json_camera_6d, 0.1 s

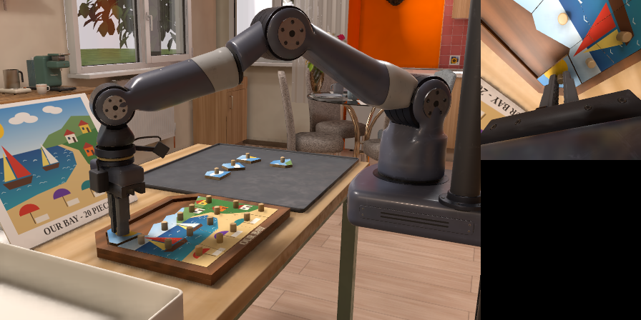R -219 122 892, 0 97 25, 68 18 -71, 11. Base. Camera 376, 0 -97 -24
{"arm": {"position": [-0.219, 0.122, 0.892], "rotation": [0.729, -0.171, 0.663, 0.684, 0.184, -0.706], "gripper": 0.011}, "base": [0.000, 0.000, 0.000]}

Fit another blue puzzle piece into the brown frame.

{"arm": {"position": [-0.220, 0.126, 0.891], "rotation": [0.729, -0.170, 0.663, 0.684, 0.184, -0.705], "gripper": 0.000}, "base": [0.000, 0.000, 0.000]}
